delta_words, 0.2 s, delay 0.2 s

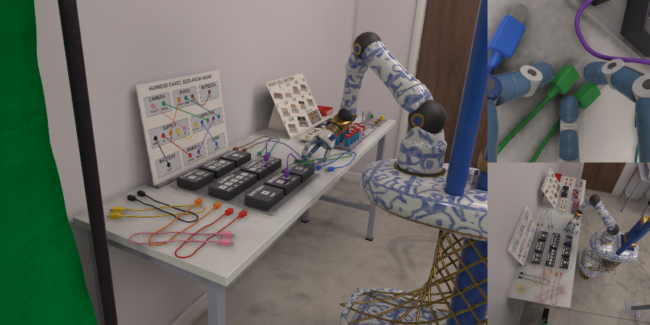R 263 553 1539, -66 67 -35, -70 -37 61, 30, tips 0 -23 146, 20 12 146, -19 12 146. Base. Camera 1375, 0 34 94, 100 0 0

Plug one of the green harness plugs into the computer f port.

R left 1 down 4 tipaway 0 close 12t500507500i494496501m505496500 B500500500
